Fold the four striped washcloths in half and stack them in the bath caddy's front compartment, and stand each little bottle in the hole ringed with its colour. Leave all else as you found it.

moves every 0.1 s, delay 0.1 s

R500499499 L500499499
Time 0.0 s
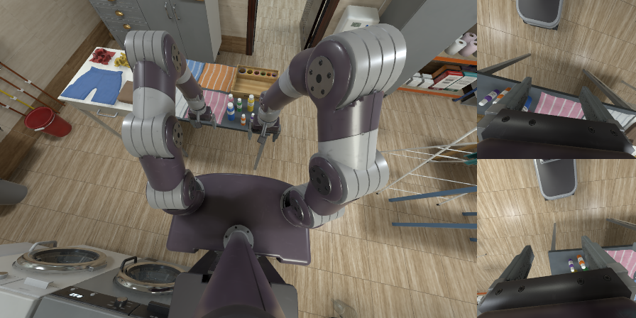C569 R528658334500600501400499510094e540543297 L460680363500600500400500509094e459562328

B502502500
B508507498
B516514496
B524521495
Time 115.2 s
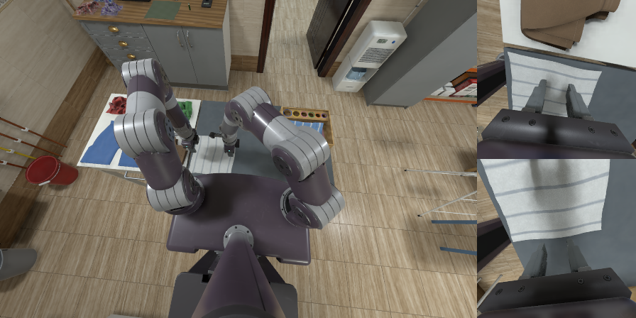C569 R492706340501600500509500600040e510587315 L442706345500600500509500600040e444581332

R497514496 L497513496
R499510497 L498509497
R500506498 L500506498
hold
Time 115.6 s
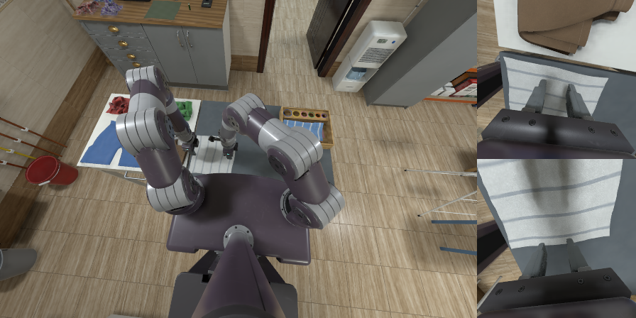C569 R490713338501600500509500600040e508592315 L440713343500600500509500600040e442586334

hold
hold
L500499499
hold
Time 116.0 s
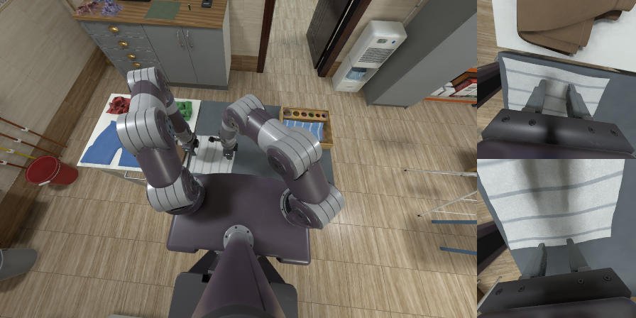C569 R490714338500600500509500600040e508593315 L440714343500600500509500600040e442587334

hold
L502499499
R502500499
L502499499
hold
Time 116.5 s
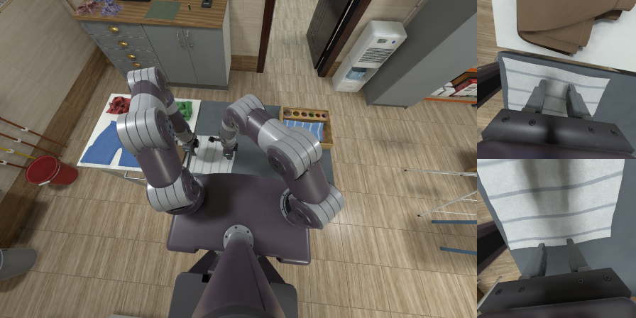C569 R490714338500600500509500600040e508593315 L440714343500600500509500600040e442587334

hold
hold
R501503499 L500503499e498503505
R501508499 L500508499e498508507
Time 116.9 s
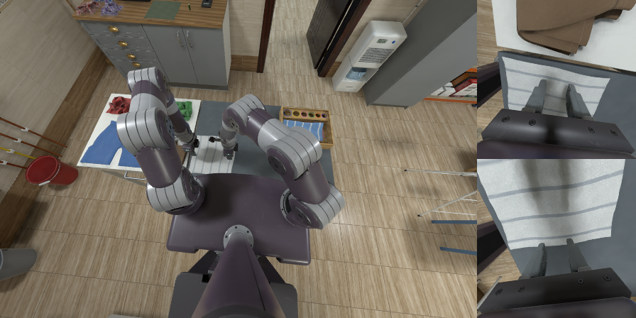C569 R491714338500600500509500600040e508593315 L440714343500600500509500600040e442587334

R500513499 L500513500e497514507
R500517498 L500516500e496517508
R500516499 L500515499
R501513499 L500513499
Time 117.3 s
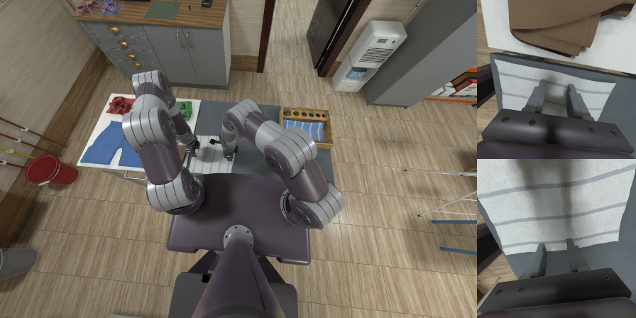C569 R490720338501600500509500600040e507598316 L440720343500600499509500600040e441592337

R501509498 L500510499
R501506499 L501506499
R501504499 L501504499
R500502499 L501503499
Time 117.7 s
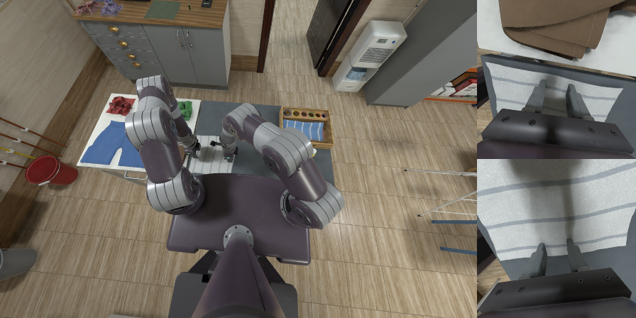C569 R491725338501600500509500600040e507603316 L440725343500600500509500600040e440597338

R500502499 L501502499
R501501499500500501497 L501501499
R501501499500500501496
R501501499500500500500
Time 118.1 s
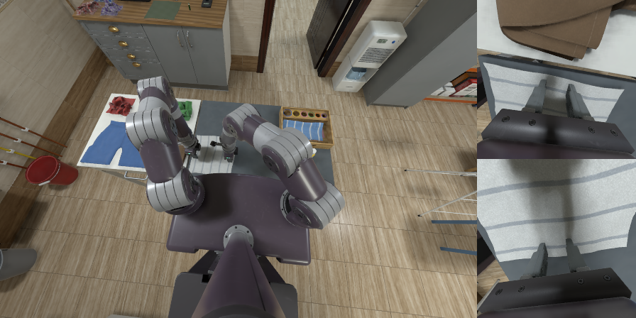C569 R490725338500600500509500600037e507604317 L439726344500600500509500600040e440599339

R501501499500500500503
hold
hold
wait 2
R501501499500500500496 L501501499500500500495
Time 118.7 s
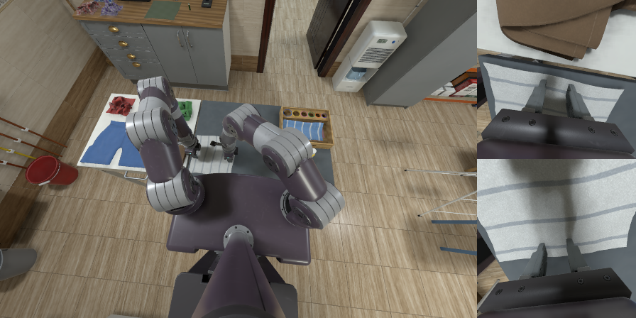C569 R490725338500600500509500600039e507604317 L439726344500600500509500600040e440599339

hold
hold
hold
R501501499500500500496 L501501499500500500496
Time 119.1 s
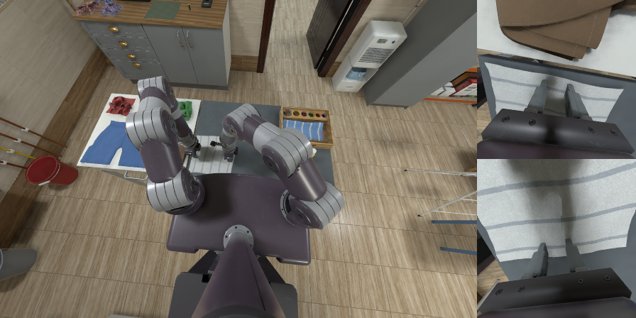C569 R490725338500600500509500600036e507604317 L439726344500600500509500600036e440599339

hold
hold
hold
R501501499500500500495 L501501499500500500495
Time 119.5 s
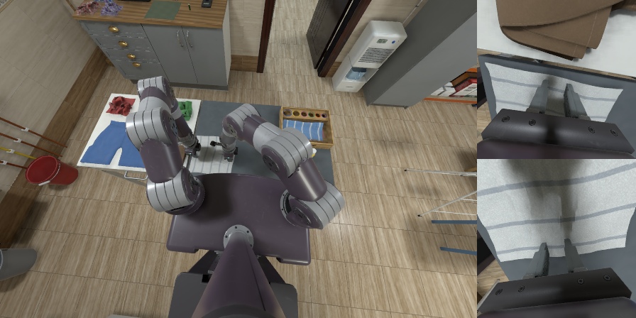C569 R490725338500600500509500600032e507604317 L439726344500600500509500600032e440599339

hold
hold
hold
R501501499500500500496 L500501498500500500496
hold
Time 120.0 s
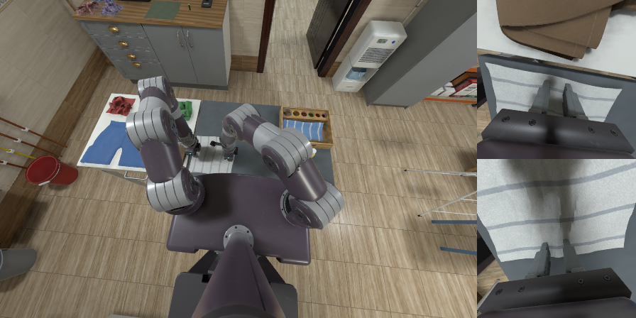C569 R490725338500600500509500600028e507604317 L439726344500600500509500600028e440599339

L501501499
hold
hold
hold
R501501498500500500495 L501501499500500500495
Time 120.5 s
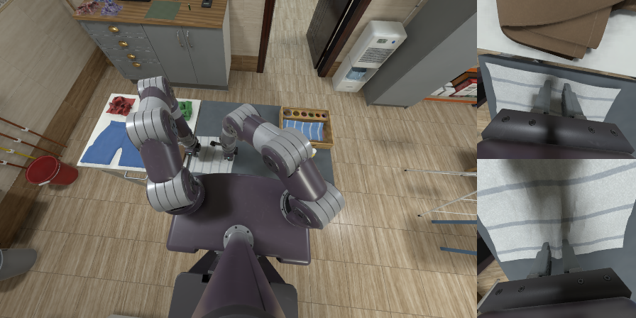C569 R490725338500600500509500600024e507604317 L439726344500600500509500600024e440599339

hold
hold
hold
hold
R501501499500500500496 L500501498500500500496
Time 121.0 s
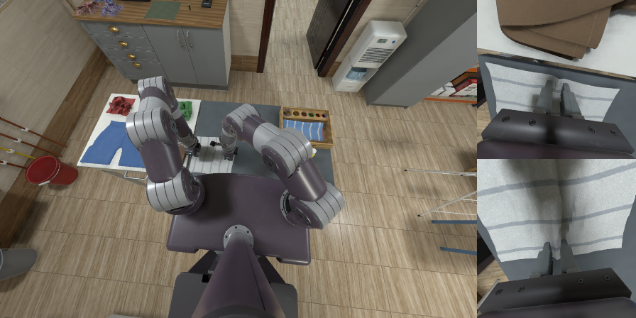C569 R490725338500600500509500600019e506604317 L439725344500600500509500600020e440598339

hold
hold
hold
hold
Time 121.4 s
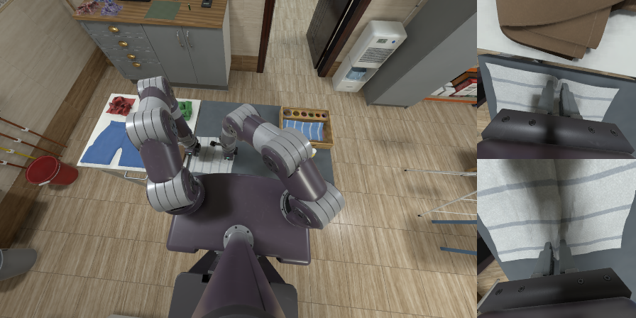C569 R490725338500600500509500600016e506604317 L439725344500600500509500600016e440598339

hold
hold
R501501498500500500496 L501501498500501500496
hold
hold
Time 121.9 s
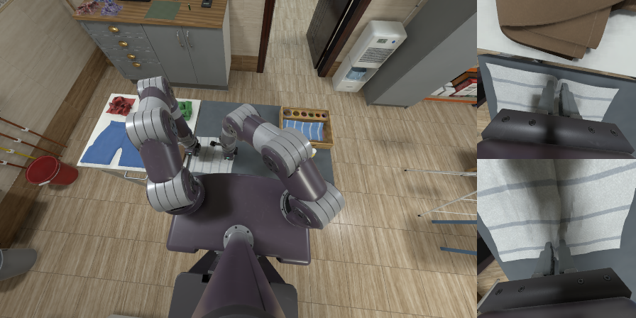C569 R490725338500600500509500600014e506604317 L439725344500600500509500600016e440598339

hold
R501501499500500501496 L500501498500500500495
hold
L501501498
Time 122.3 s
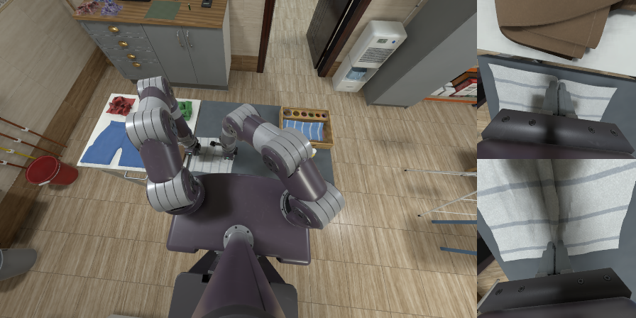C569 R490725338500600500509500600006e506604317 L439725344500600501509499600006e440598339

L501501498499500500500
R501501499500500500495 L501501498499500500495
hold
hold
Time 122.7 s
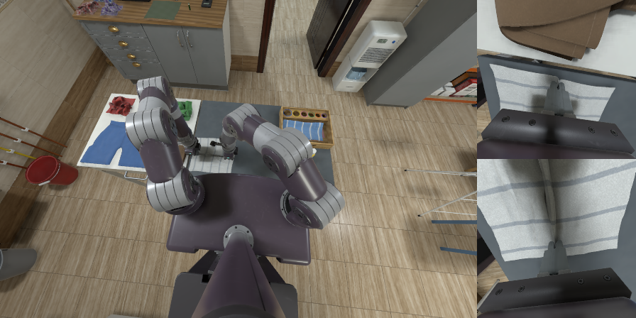C569 R490725338500600500509500600002e507604317 L439725344500600500509500600003e440598339

hold
hold
hold
R502499499 L501499498
R502495499 L501495498
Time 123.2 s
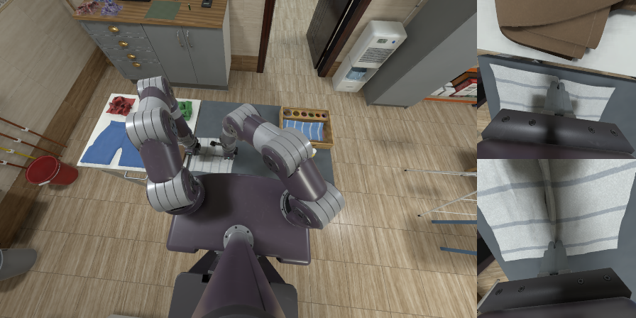C569 R490725338500600500509500600002e507604317 L439725344500600500509500600003e440598339

R501490499 L501490498
R501486499 L501485499
R501483498 L501482499
R501481499 L501480499
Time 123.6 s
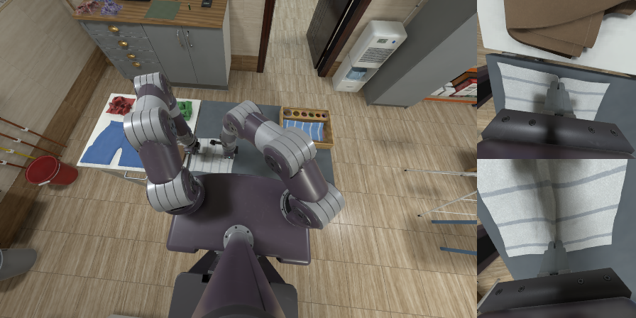C569 R490722338500600500509500600002e507600316 L440722343500600500509500600003e441595338

R501480500 L500480499
R501479500 L500479500
R501478500 L500477500
R501476501 L501475500
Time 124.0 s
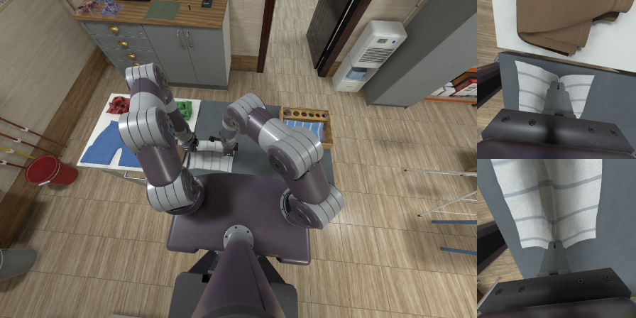C569 R490712338500600500509500600002e508592315 L440712343500600500509500600003e441586336

R501472502 L501471502
R501468503 L501468503
R502466503 L501466503
R502465504 L501465503
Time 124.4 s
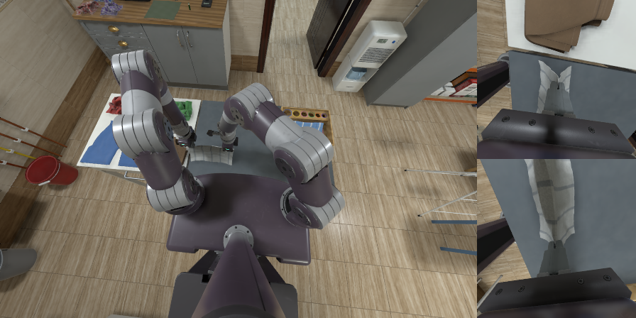C569 R490700340499600501509499600002e511582313 L440700345500600500509500600003e442574331

R501466504 L501466503
R501468504 L501468503
R501471503 L501471503
R501476502 L501476503
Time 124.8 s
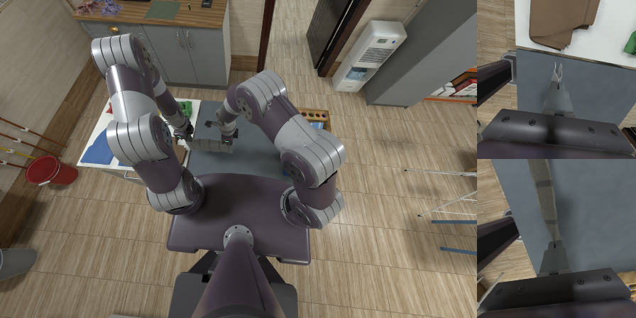C569 R491684342499600500509500600002e514571310 L440684347500600500510500600003e445562324

R501483502 L501482502
R501489501 L500489501
R501494500 L500494500
hold
